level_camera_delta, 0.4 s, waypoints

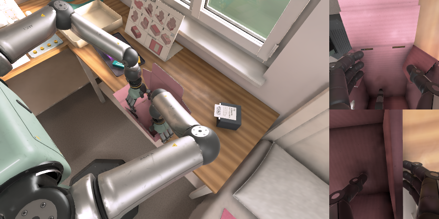R 6 894 363, 6 100 -1, 65 -4 -76, 69, tips 0 -44 144, 23 43 147, 0 44 147, -23 43 147. L -106 859 520, 7 99 -7, 83 -2 56, 87, tips 0 56 144, 23 -49 147, 0 -49 147, -23 -51 146. Base. Camera 1696, 3 87 49, 100 -3 0

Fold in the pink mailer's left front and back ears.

R500515500496501496512t500488501i500500500m500500500r500500500 L430493562506485485496t500496501i500500500m500500500r500500500 B500500500
